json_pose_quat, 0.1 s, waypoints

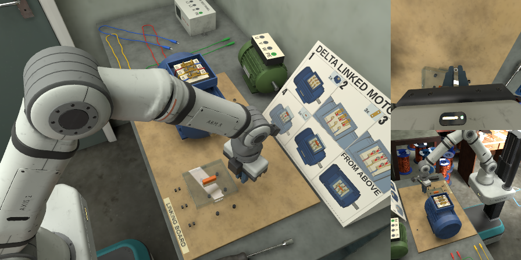R 611 6 55, 1 0 -100, 29 -96 0, 10. Base. Camera 374 -309 754, 21 59 -78, 92 -39 -5
{"arm": {"position": [0.611, 0.006, 0.055], "rotation": [0.002, -0.989, -0.149, -0.004], "gripper": 0.010}, "base": [0.000, 0.000, 0.000]}

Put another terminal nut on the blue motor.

{"arm": {"position": [0.605, 0.059, 0.129], "rotation": [0.002, -0.914, -0.406, -0.005], "gripper": 0.000}, "base": [-0.001, 0.000, 0.000]}
